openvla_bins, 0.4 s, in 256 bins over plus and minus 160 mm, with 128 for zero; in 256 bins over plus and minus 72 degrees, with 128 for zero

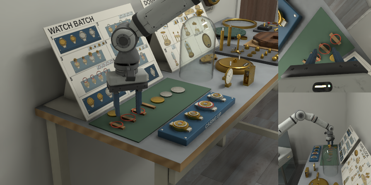R -33 52 1166, 2 91 41, -97 12 -22, 52. Camera 565, -1 -91 -41

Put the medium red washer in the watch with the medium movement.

128 135 131 128 128 128 119
